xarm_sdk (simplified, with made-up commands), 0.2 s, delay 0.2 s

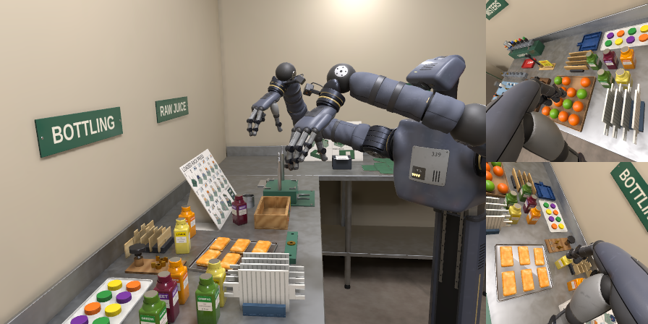R 469 -390 1239, 0 0 -100, 100 0 0, 96, tips 15 -12 123, 24 105 124, 6 106 125, -10 40 66, -22 39 60. L 626 -14 1213, 0 0 -100, -100 0 0, 96, tips 15 12 123, 21 -106 124, 4 -106 125, -13 -107 122, -28 -104 102. Base. Camera 1259 677 1414, -53 -82 -21, -84 55 -5
right.set_servo_cartesian([468.7, -390.1, 1238.5, -179.9, 0.0, 90.1])
right.set_gripper_position(850)
right.move_thumb(15.0, -12.3, 123.0)
right.move_index(23.7, 105.4, 124.3)
right.move_middle(6.0, 106.3, 125.3)
right.move_ring(-10.0, 39.8, 66.1)
right.move_little(-21.6, 39.0, 59.7)
left.set_servo_cartesian([625.8, -14.1, 1212.8, 180.0, -0.1, -90.0])
left.set_gripper_position(850)
left.move_thumb(15.0, 12.0, 123.1)
left.move_index(21.1, -105.6, 124.2)
left.move_middle(4.0, -106.2, 125.3)
left.move_ring(-12.6, -106.9, 121.5)
left.move_little(-28.2, -104.4, 102.2)
base.move(0.0, 0.0, 0.0)

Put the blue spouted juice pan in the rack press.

right.set_servo_cartesian([468.0, -391.5, 1237.5, -179.9, 0.0, 90.1])
right.move_thumb(14.9, -12.0, 123.1)
right.move_middle(5.4, 106.3, 125.3)
right.move_ring(-10.1, 40.0, 66.8)
right.move_little(-21.6, 39.1, 59.6)
left.set_servo_cartesian([626.3, -15.4, 1212.4, 180.0, 0.0, -90.0])
base.move(-56.0, -4.3, 9.0)
